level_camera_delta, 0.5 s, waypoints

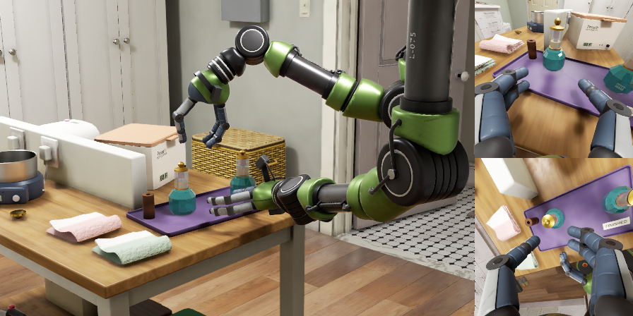R -94 355 1513, -28 96 9, 89 22 41, 42, tips 0 -30 145, 12 29 146, -12 29 146. L -29 479 1459, -82 24 51, 53 0 85, 77, tips 0 48 145, 12 -47 147, -12 -46 146. Base. Camera 532, 0 26 97, 100 1 0

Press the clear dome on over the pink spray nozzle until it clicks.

R521494497502500508499t500500500i500501500m500500500 L500500500500500500501t500501500i500499500m500500500 B500501500
